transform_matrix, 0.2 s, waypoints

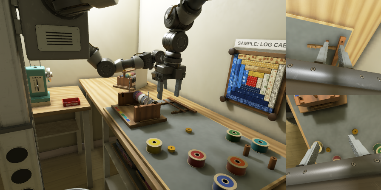R 423 -247 990, 1 5 -100, 100 -2 0, 76. L 658 80 907, 25 -3 -97, 97 -4 25, 26. Base. Camera -32 -771 1206, 51 80 -31, 85 -52 4
right matrix: 0.024 1.000 0.005 0.423 0.998 -0.024 0.050 -0.247 0.050 0.004 -0.999 0.990; gripper: 0.076
left matrix: 0.049 0.967 0.250 0.658 0.999 -0.043 -0.028 0.080 -0.016 0.251 -0.968 0.907; gripper: 0.026
base: 0.000 0.000 0.000

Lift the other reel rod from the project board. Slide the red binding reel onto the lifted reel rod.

right matrix: 0.014 1.000 0.003 0.414 0.999 -0.014 0.037 -0.304 0.037 0.003 -0.999 0.971
left matrix: 0.070 0.979 0.191 0.654 0.998 -0.068 -0.017 0.068 -0.004 0.192 -0.981 0.872
